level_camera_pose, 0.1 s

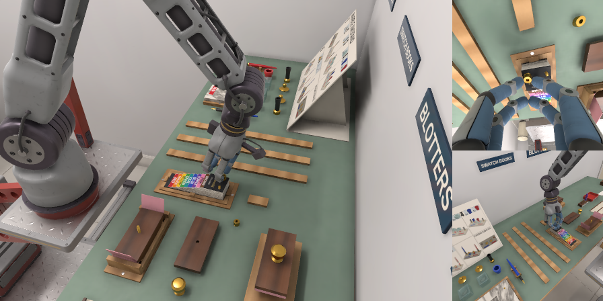R -21 582 613, -23 96 13, -48 1 -88, 12, tips 19 -13 147, 18 15 147, -18 8 144, -18 -7 145. Base. Camera 1498, 0 65 76, 100 0 0
R495645403477596513452501412012t500500500i500500500m500500500r500500500 B500500500

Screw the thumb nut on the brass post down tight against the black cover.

R494645402473596502495501400016t500497500i500503500m500503500r500497500
